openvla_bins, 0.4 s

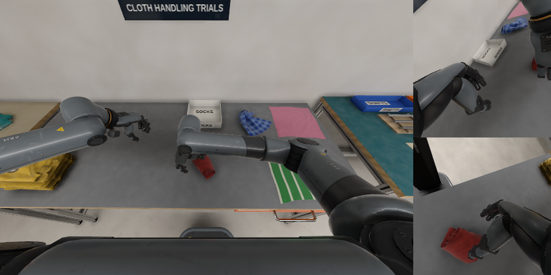R -59 118 630, 40 42 81, -82 55 12, 85, tips 17 -4 124, 28 97 125, 6 98 125, -17 97 121. L -276 -15 578, 0 61 79, -45 71 -54, 36, tips 17 -21 123, 26 -73 125, 6 -73 125, -15 -73 121. Base. Head 0 52. Camera 1456, 0 -62 -79

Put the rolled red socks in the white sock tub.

137 124 130 107 90 158 225 128 128 128 128 128 128 128 128 128 128 128 128 128 128 128 128 128 128 97 128 128 128 128 128 128 128 128 128 128 128 128 128 128 128 128 128
